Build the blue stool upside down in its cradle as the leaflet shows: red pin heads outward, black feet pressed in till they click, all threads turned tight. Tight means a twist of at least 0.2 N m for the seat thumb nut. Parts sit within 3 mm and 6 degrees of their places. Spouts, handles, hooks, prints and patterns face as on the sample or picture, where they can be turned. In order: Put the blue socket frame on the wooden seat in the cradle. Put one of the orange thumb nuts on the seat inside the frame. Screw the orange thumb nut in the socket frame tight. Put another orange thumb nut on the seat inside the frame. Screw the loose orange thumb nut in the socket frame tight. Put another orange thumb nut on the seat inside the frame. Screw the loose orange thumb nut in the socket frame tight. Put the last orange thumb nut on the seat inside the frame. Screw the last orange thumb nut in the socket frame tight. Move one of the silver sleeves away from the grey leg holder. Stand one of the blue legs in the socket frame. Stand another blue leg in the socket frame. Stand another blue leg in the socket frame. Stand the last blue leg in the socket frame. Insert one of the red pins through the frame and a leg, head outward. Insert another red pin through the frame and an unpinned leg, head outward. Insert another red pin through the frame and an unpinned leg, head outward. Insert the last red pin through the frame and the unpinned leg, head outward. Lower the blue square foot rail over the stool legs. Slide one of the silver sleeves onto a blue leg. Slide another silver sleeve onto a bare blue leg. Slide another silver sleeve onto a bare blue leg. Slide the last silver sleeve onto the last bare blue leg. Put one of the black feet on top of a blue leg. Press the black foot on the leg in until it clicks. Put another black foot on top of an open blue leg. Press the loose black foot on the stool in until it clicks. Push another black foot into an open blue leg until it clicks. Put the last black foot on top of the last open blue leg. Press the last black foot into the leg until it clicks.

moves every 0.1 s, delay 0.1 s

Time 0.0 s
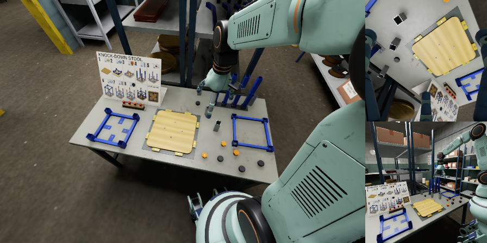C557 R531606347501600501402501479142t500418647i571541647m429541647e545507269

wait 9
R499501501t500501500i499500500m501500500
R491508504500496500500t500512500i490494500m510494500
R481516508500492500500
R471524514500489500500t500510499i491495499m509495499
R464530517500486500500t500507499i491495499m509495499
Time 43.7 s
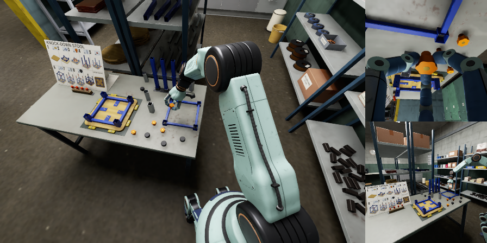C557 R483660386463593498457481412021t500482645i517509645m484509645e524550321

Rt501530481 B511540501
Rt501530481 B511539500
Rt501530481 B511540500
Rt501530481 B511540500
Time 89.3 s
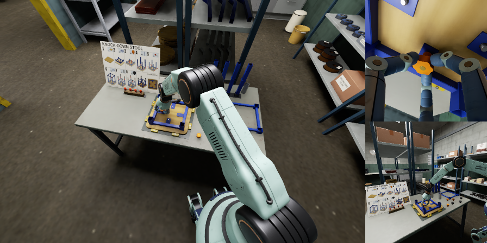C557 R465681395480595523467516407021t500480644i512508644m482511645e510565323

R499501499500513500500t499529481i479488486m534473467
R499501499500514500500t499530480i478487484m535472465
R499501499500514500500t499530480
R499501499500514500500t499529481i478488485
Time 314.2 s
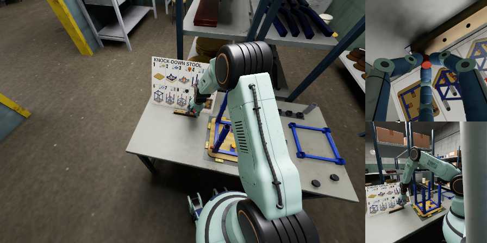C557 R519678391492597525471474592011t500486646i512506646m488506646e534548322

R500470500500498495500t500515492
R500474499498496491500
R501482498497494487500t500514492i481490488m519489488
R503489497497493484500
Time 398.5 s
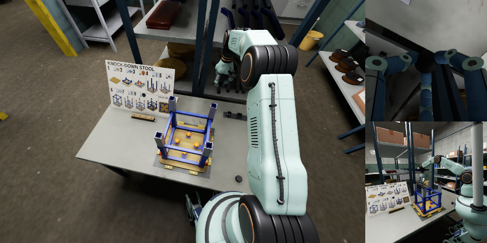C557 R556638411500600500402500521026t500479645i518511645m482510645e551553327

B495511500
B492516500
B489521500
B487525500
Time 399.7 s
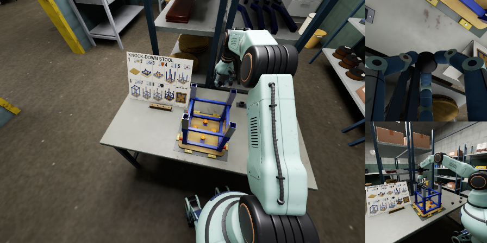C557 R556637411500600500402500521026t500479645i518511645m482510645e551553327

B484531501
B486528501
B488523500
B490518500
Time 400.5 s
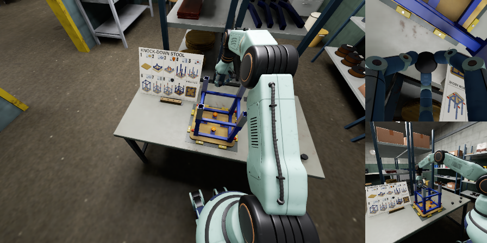C557 R556637411501600501402500521026t500479645i518511645m482510645e552553327

hold
hold
hold
R499488501
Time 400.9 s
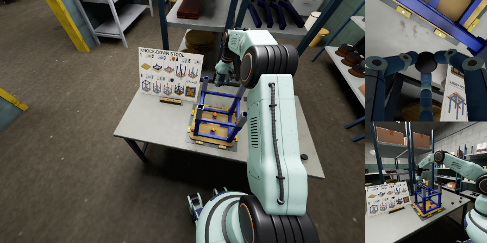C557 R556637411500600500402500521026t500479645i518511645m482510645e551553327

R499474502
R495461497
R489455491
R480455485
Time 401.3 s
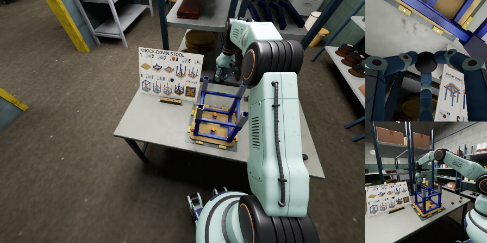C557 R553623409500600501402500521026t500479645i518511645m482510645e550547323

R471461482
R461475483
R458488489
R464498495
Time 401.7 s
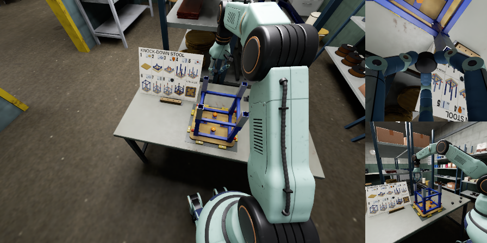C557 R538611403501600501402500521026t500479645i518511645m482510645e543538317

R475504499
R487504501
hold
hold
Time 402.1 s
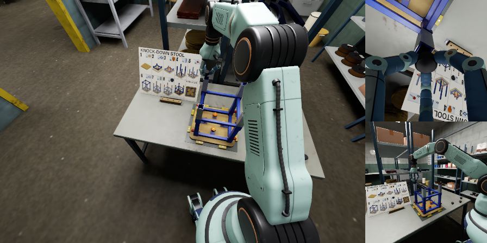C557 R531612403501600501402500521026t500479645i518511645m482510645e540539317

hold
hold
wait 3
R503506500498500500500
R504511499
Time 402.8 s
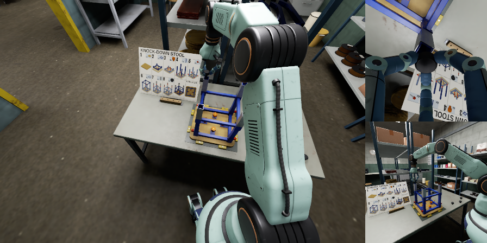C557 R531612403500600500402500521026t500479645i518511645m482510645e540540318

R503512499498500500500
R501510499
R500507500500500500500
hold
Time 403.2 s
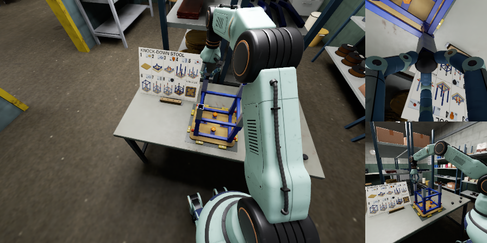C557 R532617402500600498402501521026t500479645i518511645m482510645e541541319

hold
hold
R500503500
R500506500
R500507500
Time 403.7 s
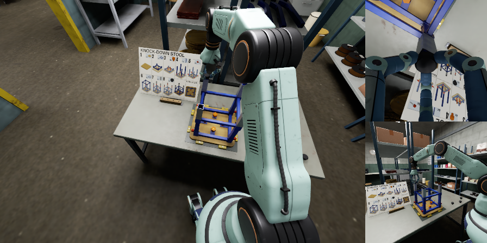C557 R532618403500600498402501521026t500479645i518511645m482510645e541542319

R500508500
R500508500t500523488i471483480m527484482
hold
Rm528483482
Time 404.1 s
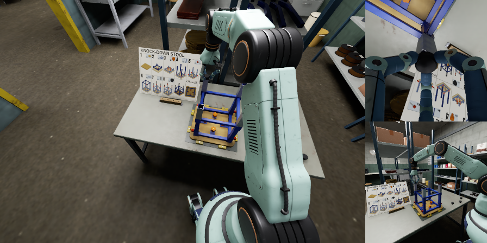C557 R532618403500600499402500521026t500479645i518510645m482510645e541541319

hold
hold
R500510500
R500511500
R501512500m529483481
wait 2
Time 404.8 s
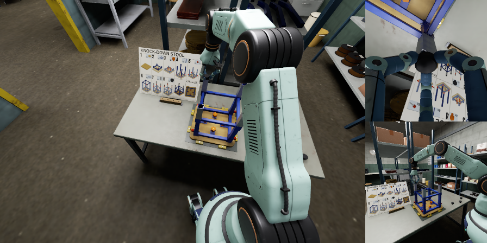C556 R532618403500600499402500521026t500479645i518510645m483510644e541541319

R500514500
R500515500
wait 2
R501517500
R501519500t500524487i470483480m529483480
hold
Rt500525486i469483479m530482479
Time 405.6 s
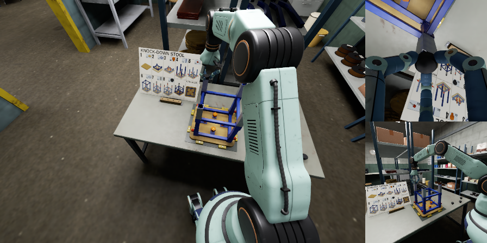C556 R532619403500600500402500521025t500479645i519510644m483511644e541541319

Rt500526486i468482478m531481478
Rt500526485i467481476m532481477
R500519500t500527484m533480476
R500521500
R501522500
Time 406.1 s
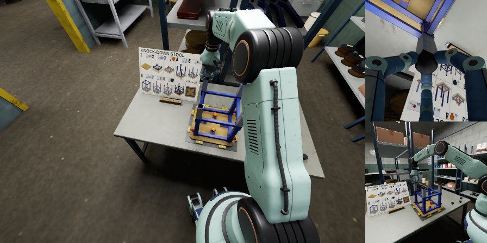C556 R532619404500600500402500521025t500480644i519510644m483511643e541541319

R501522500t500528484i465480474m533480475
Rt500529483i464480473m534479474
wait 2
R501511500499500499500t500516492i479488489m520488489
R501502500499500500500t500499500i499500500m501500500
R500500501500500500500t500498500i501501500m499501500
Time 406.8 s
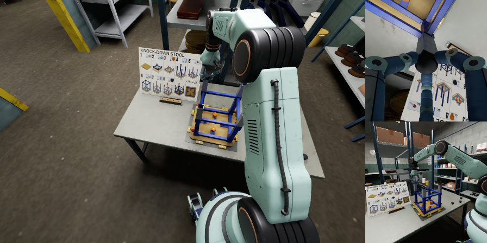C557 R532618403499600500402499521027t500479644i519511645m482511644e541541318

Rt500496500i503501500m497501500
Rt500494500i504503500m495502500
R500499500t500492501i506504501m493503501
R500493500t500494502i505503502m493503502
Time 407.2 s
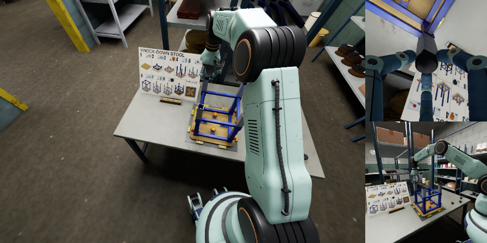C557 R532618403500600500402500521038t500472645i524514645m478514644e541540318

R500486500
R500485500
R499487500i501501500
R499492500
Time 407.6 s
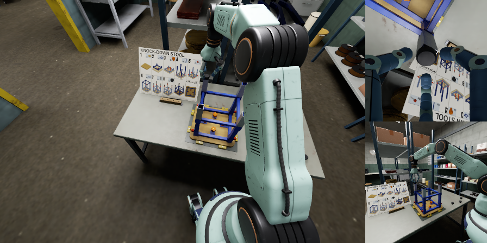C557 R532612403500600500402500521046t500469646i527515646m473516646e541539317

hold
Rt500499500
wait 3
Rt500505500i496498500m503498500
hold
Rt500505500
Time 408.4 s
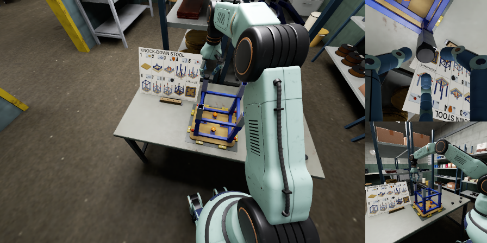C557 R532612403500600500402500521044t500470647i526515646m474515646e541539317

Rt500505500i496498500m503498500
Rt500505500i496498500m503498500
Rt500505500i496498500m503498500
Rt500505500i496498500m503498500
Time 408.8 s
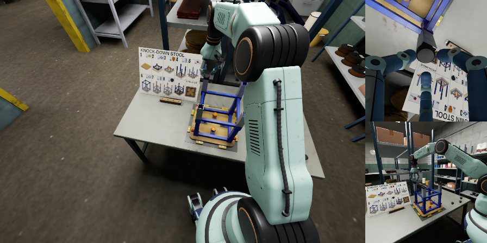C557 R532612403500600500402500521034t500477647i522513646m478513646e541539317

Rt500505500i496498500m503498500
Rt500505500i496498500m503498500
Rt500505500i496497500m503498500
Rt500505500i496497500m503498500
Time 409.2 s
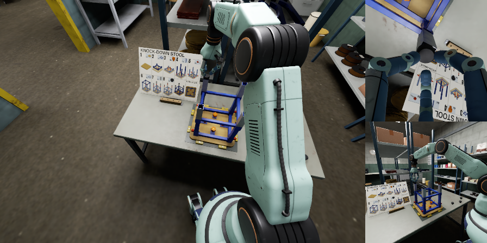C557 R532612403500600500402500521024t500483647i517511646m481511646e541539317

Rt500505500i496497500m503498500
Rt500505500i496498500m499501500
Rt500505500i496498500
Rt500505500i496498500
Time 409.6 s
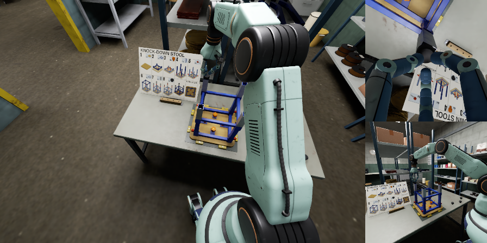C557 R532612403500600500402500521014t500489647i513508647m483510646e541539317

Rt500505500i496497500
Rt500505500i496497500
Ri496497500
Ri495497500
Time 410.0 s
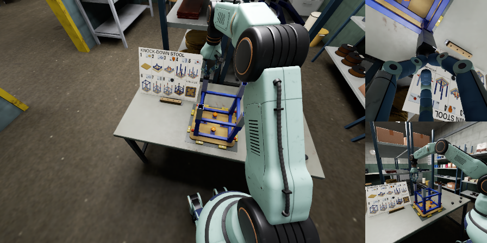C557 R532612403500600500402500521009t500495647i509505647m481511646e541539317

Ri496498499
Rt500505498i494497497m504498499
Rt500502499i496497498m503498500
Ri496497499m503498501
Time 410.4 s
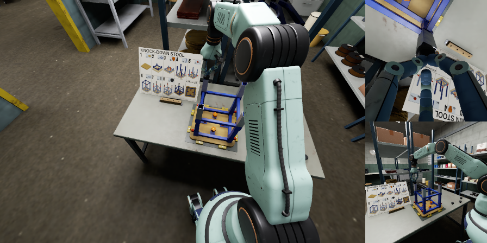C557 R532612403500600500402500521006t500495647i507505648m483510646e541539317

Rm503499501
R500502500t500501499m504498500
R500506500m505497500
R500509500m504497500
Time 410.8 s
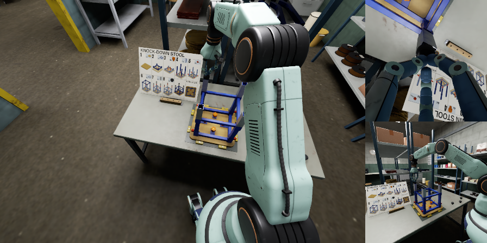C557 R532612403500600500402500521004t500494647i507505648m486508647e541539317

R500509500m504497500
R501508501m505497500
R501508501m505497500
Rm505497499
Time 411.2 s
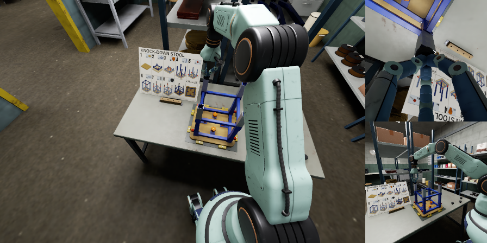C556 R532614403499600500402499521000t500494647i506504648m491505647e541540318

Rt500507496i491495495m508496495
Rt500520488i476486481m523487482
R500509501t500530478i464479465m534480467
R500510502t500533474i462477458m537479461
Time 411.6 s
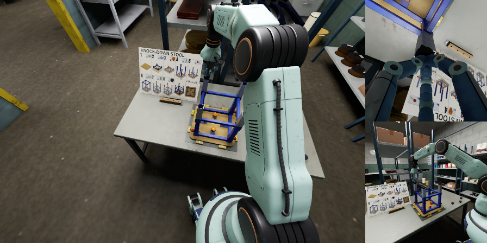C557 R532614403499600500402499521000t500495646i505504647m494504646e541540318

R500510502i462477459m536479462
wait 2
R500512501
R500513501
Rt500531475i463477460
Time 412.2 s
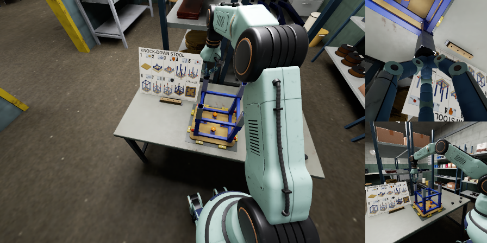C556 R532614403499600501402499521000t500496646i504504646m494504645e541540318

hold
hold
R501515502
R501516502
hold
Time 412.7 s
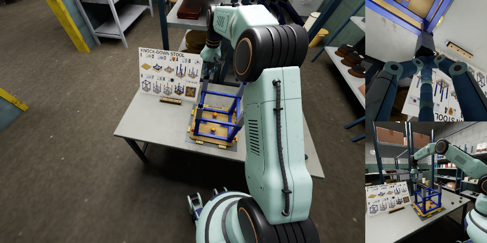C556 R532614403499600501402499521000t500496646i504504646m494504645e541540318

hold
R501503501t500526479i467479466m532481468
R504493499t500506492i486490486m513492487
R518489489t500482500i513506499m488506499
R534489476t500479501i523512501m478513502
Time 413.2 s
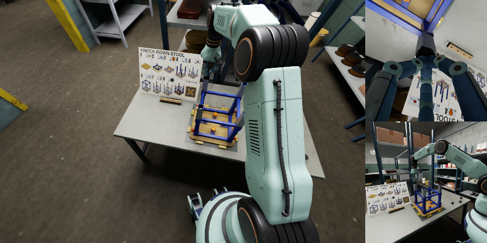C557 R534613401500600500402500521000t500493645i505503645m494503644e543537314

R543499470t500477503
R544508470i515509502
R544513471
R544515471m498501500
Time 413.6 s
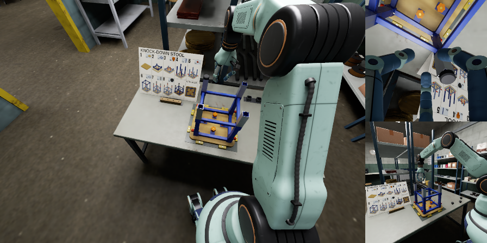C557 R552614389499600500402499521045t500470647i526515647m474515647e550526305

R543516470
R544518471
R543519472499502499500
R543520472499504499500
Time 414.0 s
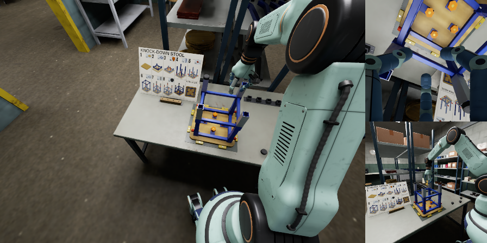C557 R571621376499600500402499522047t500469647i528516646m473516647e556522299

R543521473500505499500
R543522473500506499500
R543523474500507500500
R543524474499507500500
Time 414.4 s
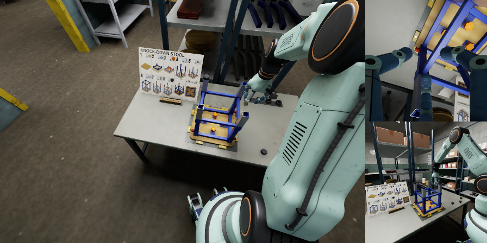C557 R589630364499600500404499529047t500469647i528516646m473516647e563521297

R542524475499506499500
R543525475500506499500
R542525476500506499500
R542525476500506499500
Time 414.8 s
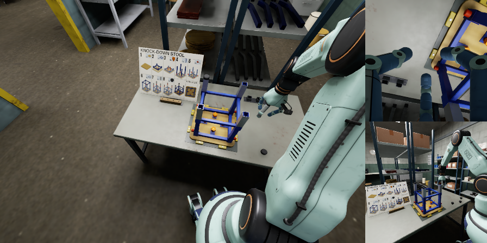C557 R608641353499600500408499538047t500469647i528516646m473516647e572524298

R542526476500506499500
R541526476499506499500
R542527477499507499500
R542526478500507500500
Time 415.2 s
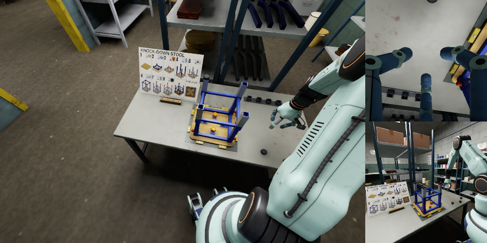C557 R626652343499600499412500547047t500469647i528516646m473516647e585530299

R542527477500506500500
R542527477500506499500
R541527478500506499500
R542527478500506499500
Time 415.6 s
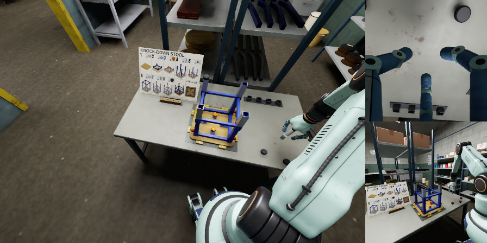C557 R644664333499600499416500555047t500469647i528516646m473516647e599539299

R543528478500506499500
R542527478500506499500
R540526479500506499500
R538525480500506499500
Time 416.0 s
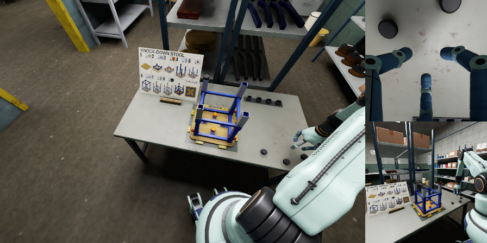C557 R663676323499600499422500562047t500469647i528516646m473516647e613551296

R530519484500505499500
R521513489500503499500
R511507494
R503502498
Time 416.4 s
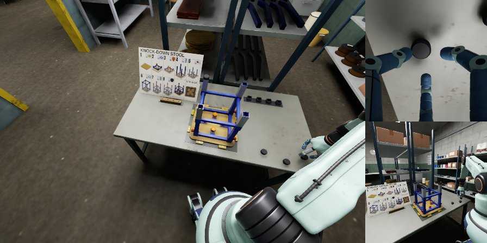C557 R674684317499600499426500567047t500469647i528516646m473516647e619559293

hold
hold
R499504496500501500500
R498508493
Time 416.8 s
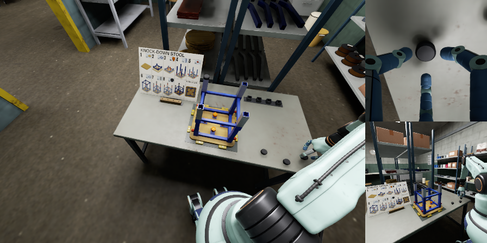C557 R675684316500600499426501567047t500469647i528516646m473516647e620559293

R499510494
R500511498
R500507500501500500500
hold
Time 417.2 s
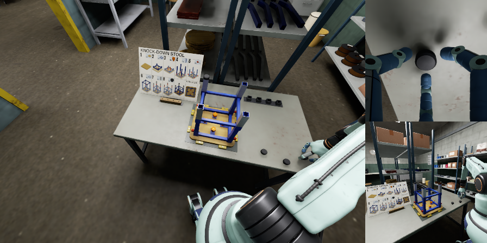C557 R674688315500600499426500568047t500469647i528516646m473516647e621561293

R500500500500500500500
hold
hold
Rt500506500i495497500m505497500
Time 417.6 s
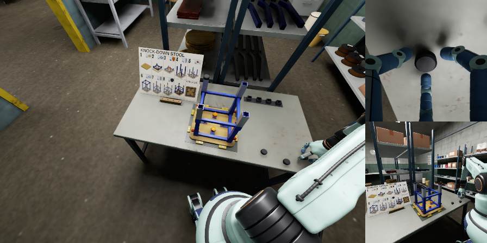C557 R674688315500600500426500568047t500469647i528516646m473516647e621561293

Ri490494500m509495500
Rt500506500i491495500m506497500
Rt500506500i496498500m505497500
Rt500504499i497498499m504498499
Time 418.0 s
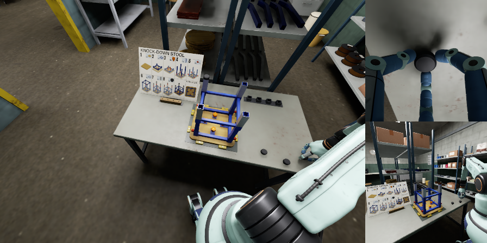C557 R674688315500600500426500568031t500475647i520512647m479512647e621561293

Rt500512495i487492493m514492493
R500498500t500515493i481489490m519489490
R499489500t500513494i483490491m516490491
R497478502i484491492
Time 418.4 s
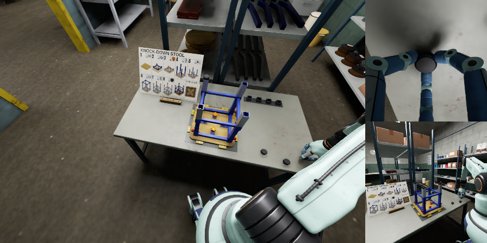C557 R674686315500600500426500568027t500478646i518511646m482511646e620560293

R489469510
R479464519
R471464525i483490491m516490491
R469468527t500514494i482490490m517490491
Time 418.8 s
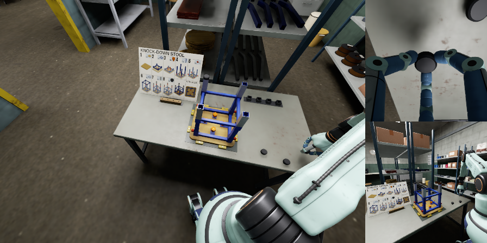C557 R666672322500600500426500568027t500478646i518511646m482511646e611548295

R467470529t500516493i480488489m519488489
R466472529t500516492i479488488m520488488
R466472530
R466473530m520488489
